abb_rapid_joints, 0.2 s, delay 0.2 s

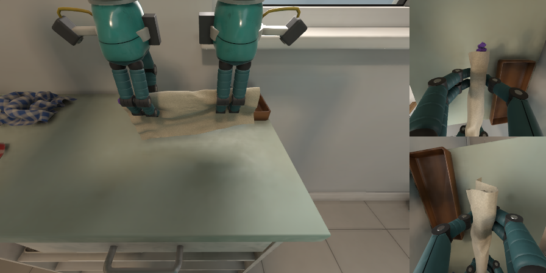R joints 89 39 -81 103 76 -80 -95, 447 -39 906, 18 0 -98, -98 1 -18, 1, tips 0 -8 144, 12 9 145, -12 10 146. L joints 114 45 -116 108 -88 51 81, 447 101 904, 17 1 -99, 99 -1 17, 15, tips 0 16 145, 12 -15 146, -12 -18 147. Torso joints 486. Base. Head 0 42. Camera 192 0 1049, 74 0 -67, 0 -100 0
T_ROB_R: MoveAbsJ [89.0,39.1,-80.7,103.3,75.8,-79.6,-95.2], vmax, fine, tool0;
T_ROB_R: g_MoveTo 1.0;
T_ROB_R: Set_thumb [0.0,-8.3,143.7];
T_ROB_R: Set_index [11.5,9.1,145.5];
T_ROB_R: Set_middle [-11.5,10.4,145.7];
T_ROB_L: MoveAbsJ [113.7,45.1,-115.7,107.9,-87.7,50.9,81.5], vmax, fine, tool0;
T_ROB_L: g_MoveTo 15.0;
T_ROB_L: Set_thumb [0.0,15.6,144.9];
T_ROB_L: Set_index [11.5,-14.7,145.7];
T_ROB_L: Set_middle [-11.5,-18.2,146.8];
Set_torso [485.9];
Set_base [0.0,0.0,0.0];
Set_head [-0.1,42.0];

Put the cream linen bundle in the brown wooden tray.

T_ROB_R: MoveAbsJ [88.9,39.2,-80.7,103.3,75.8,-79.5,-95.2], vmax, fine, tool0;
T_ROB_R: g_MoveTo 0.3;
T_ROB_R: Set_thumb [0.0,-6.7,143.1];
T_ROB_R: Set_index [11.5,8.8,144.6];
T_ROB_R: Set_middle [-11.5,8.1,144.9];
T_ROB_L: MoveAbsJ [113.7,45.1,-115.6,107.9,-87.7,51.0,81.5], vmax, fine, tool0;
T_ROB_L: g_MoveTo 0.2;
T_ROB_L: Set_thumb [0.0,12.1,143.7];
T_ROB_L: Set_index [11.5,-12.9,145.0];
T_ROB_L: Set_middle [-11.5,-13.8,145.2];
Set_base [0.0,-5.8,0.0];
